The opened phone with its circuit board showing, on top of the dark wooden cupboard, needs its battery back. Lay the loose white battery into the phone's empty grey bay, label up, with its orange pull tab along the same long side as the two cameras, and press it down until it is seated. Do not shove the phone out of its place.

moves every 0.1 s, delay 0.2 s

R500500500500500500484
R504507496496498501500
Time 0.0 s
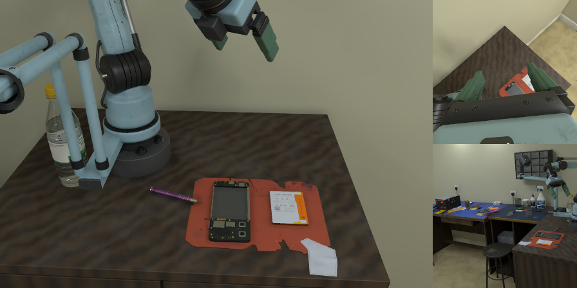C533 R516560415540577550580497440094

R510517490491495504500
R516531483484491507500
R521543477478489509500
R523551475475487509500
R522553475474486510500
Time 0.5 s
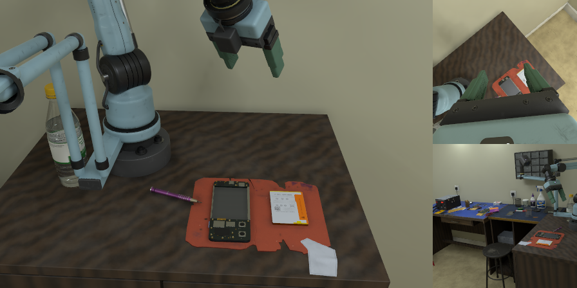C533 R520569410531586540586494449078

R520554476474486510500
R518554477474486510500
R516555478474487510500
R514555479473487510500
R509550483476488509500
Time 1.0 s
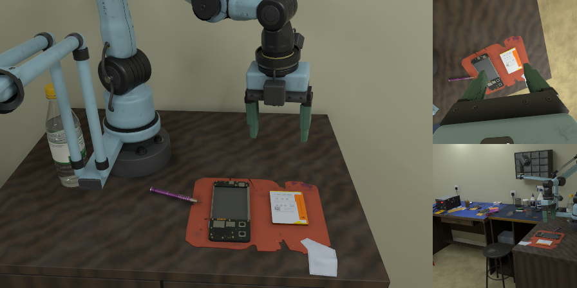C533 R531597398509600502597492476078

R505541487481489508500
R502529491486492505500
R501517495492496503500
R500508498496498501500
hold
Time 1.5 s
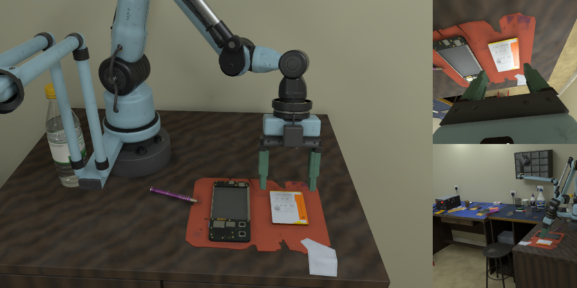C533 R535619391499595468600499496078

R500500500500500500500
hold
hold
R503509497
R505518495
R504520495500501501500
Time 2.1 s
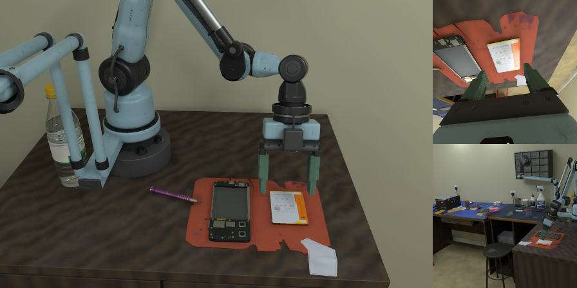C533 R535620390499594466600500496078

R502516497
R501511499
R500507500
hold
hold
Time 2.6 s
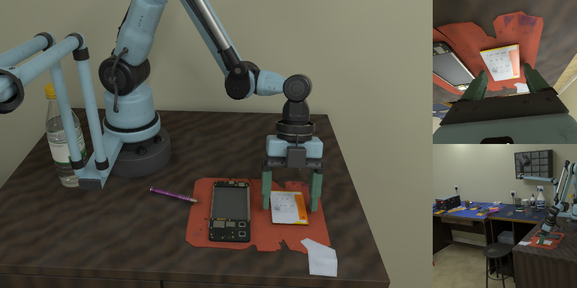C533 R537628389498594466600501495078

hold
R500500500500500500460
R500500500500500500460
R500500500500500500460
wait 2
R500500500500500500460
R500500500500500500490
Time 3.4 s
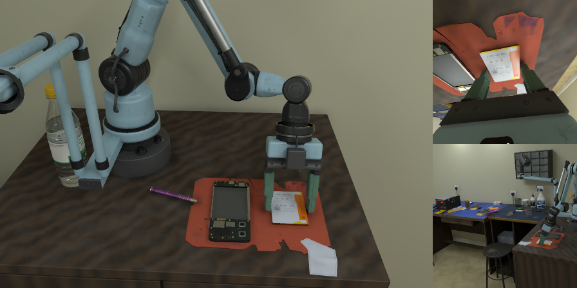C533 R537629389498594466600501495064

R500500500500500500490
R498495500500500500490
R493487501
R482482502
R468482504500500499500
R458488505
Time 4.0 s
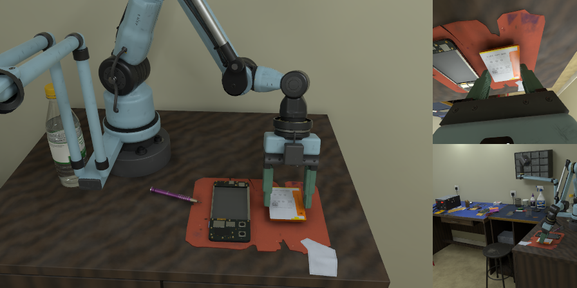C533 R535625389498594466600501495064

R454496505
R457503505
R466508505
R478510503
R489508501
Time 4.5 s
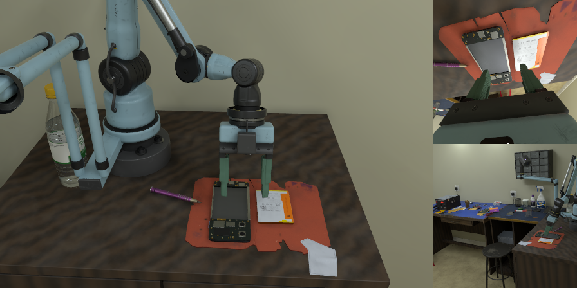C533 R514622391499594466600499496064

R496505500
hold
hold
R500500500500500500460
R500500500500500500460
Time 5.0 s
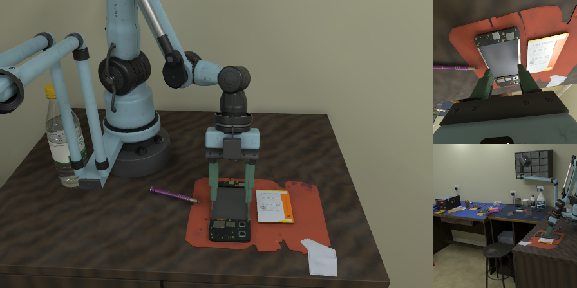C533 R509625392499594466600500495054

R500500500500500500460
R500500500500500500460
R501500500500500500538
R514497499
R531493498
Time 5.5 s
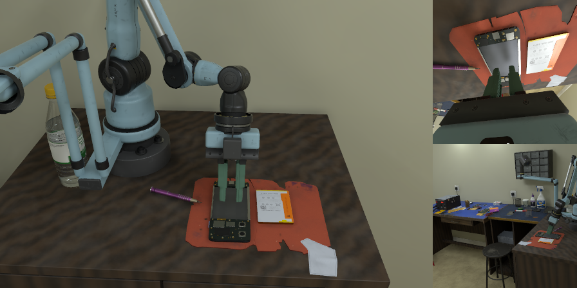C533 R509625392499594466600500495014

R543492496500499500500
R546494496
R536498497500499500500
R521502498
R509503499
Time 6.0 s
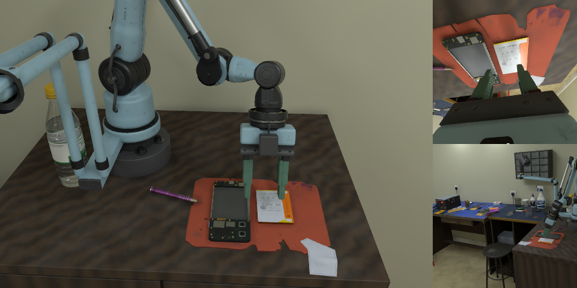C533 R527622390499594466600500496058

hold
hold
hold
R500505498
R500511497
R500512498
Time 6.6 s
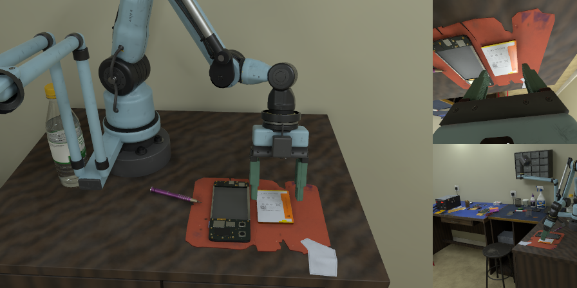C533 R530623390499594466600500497072

R500510499
R500507500
R500504500
hold
hold
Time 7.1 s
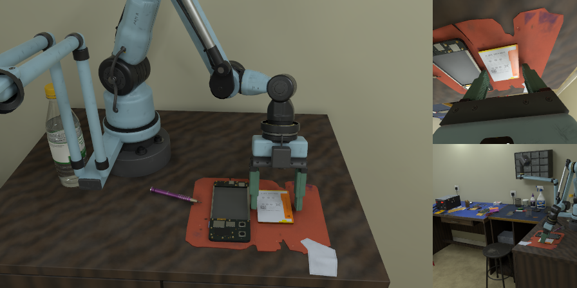C533 R531628389499594466600500497072

hold
R500500500500500500460
R500500500500500500460
R500500500500500500460
hold
R500500500500500500460
R500500500500500500490
R500497500500500500490
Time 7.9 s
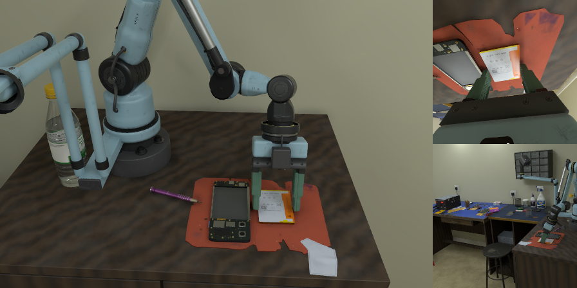C533 R531629389499594466600500497064

R500492500500500500490
R497487500
R492486501
R484488502
R474492503
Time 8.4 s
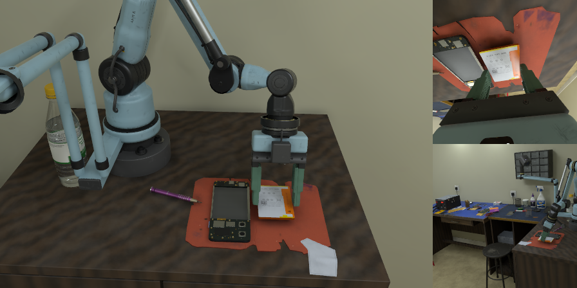C533 R529624390499594466600500497064

R467496504
R465500504500501500500
R469503504
R475506503
R483507502
